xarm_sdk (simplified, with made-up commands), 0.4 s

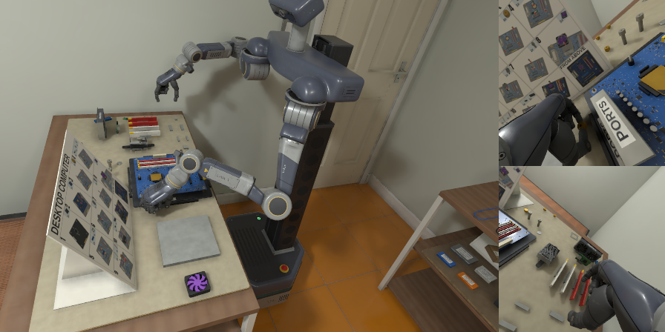R 431 -351 181, 0 0 -100, 100 0 0, 40, tips 15 9 124, 15 84 125, 6 44 74, -10 40 66, -21 39 59. L 540 181 18, 0 1 -100, -100 0 0, 4, tips 18 -33 106, 18 -59 108, 6 -43 71, -10 -40 63, -21 -40 56. Base. Camera 598 972 797, -35 -73 -58, -93 34 14
right.set_servo_cartesian([430.6, -350.8, 181.4, -179.9, -0.1, 89.8])
right.set_gripper_position(352)
right.move_thumb(14.9, 9.1, 124.2)
right.move_index(14.8, 84.2, 125.3)
right.move_middle(6.0, 43.5, 74.3)
right.move_ring(-9.7, 40.2, 65.7)
right.move_little(-21.2, 39.2, 59.4)
left.set_servo_cartesian([540.0, 180.8, 17.7, 180.0, 0.3, -89.8])
left.set_gripper_position(31)
left.move_thumb(17.7, -32.9, 105.8)
left.move_index(18.2, -59.4, 107.7)
left.move_middle(6.2, -43.3, 70.8)
left.move_ring(-9.9, -40.3, 62.8)
left.move_little(-21.0, -39.5, 56.1)
base.move(0.0, 0.0, 0.0)

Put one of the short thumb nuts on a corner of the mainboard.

right.set_servo_cartesian([430.5, -350.9, 181.4, -180.0, 0.0, 89.8])
right.set_gripper_position(356)
right.move_thumb(15.6, 8.8, 124.2)
right.move_index(15.5, 84.7, 125.3)
right.move_middle(6.0, 43.9, 74.0)
right.move_ring(-9.7, 40.3, 66.2)
right.move_little(-20.7, 39.2, 59.5)
left.set_servo_cartesian([531.1, 166.1, 84.1, 180.1, 0.3, -91.3])
left.set_gripper_position(0)
left.move_thumb(17.6, -37.5, 103.7)
left.move_index(19.4, -52.2, 104.7)
left.move_middle(6.3, -43.4, 66.7)
left.move_ring(-9.9, -40.2, 58.8)
left.move_little(-20.8, -39.6, 53.3)
base.move(-0.2, 0.0, 0.0)
